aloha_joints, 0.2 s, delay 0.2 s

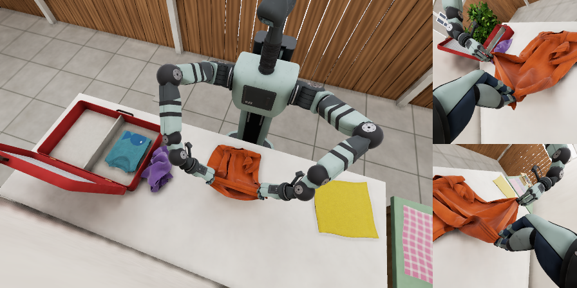R joints 130 23 23 90 -13 -46 -84, 512 -100 160, 0 8 -100, -5 100 8, 0, tips 13 33 105, 19 43 106, 2 39 106, -11 38 102. L joints 119 44 58 94 35 -40 -109, 501 139 161, 1 -7 -100, -5 100 -7, 0, tips 14 -32 105, 20 -40 105, 4 -42 106, -11 -38 102. Torso joints 688. Base. Camera 826 46 1082, -46 -16 -87, -33 94 0
[2.075, 0.764, 1.005, 1.648, 0.615, -0.702, -1.894, 0.00, 0.014, -0.032, 0.105, 0.020, -0.040, 0.105, 0.004, -0.042, 0.106, -0.011, -0.038, 0.102, 2.270, 0.407, 0.408, 1.574, -0.227, -0.804, -1.471, 0.00, 0.013, 0.033, 0.105, 0.019, 0.043, 0.106, 0.002, 0.039, 0.106, -0.011, 0.038, 0.102, 0.688, 0.000, 0.000, 0.000]

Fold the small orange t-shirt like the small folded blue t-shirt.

[2.233, 0.894, 1.053, 1.833, 0.671, -0.742, -1.785, 0.00, 0.016, -0.058, 0.093, 0.016, -0.028, 0.099, 0.004, -0.034, 0.102, -0.011, -0.039, 0.102, 2.493, 0.510, 0.387, 1.770, -0.219, -0.840, -1.418, 0.00, 0.015, 0.060, 0.093, 0.016, 0.027, 0.099, 0.005, 0.031, 0.102, -0.011, 0.038, 0.102, 0.688, 0.000, 0.000, 0.000]
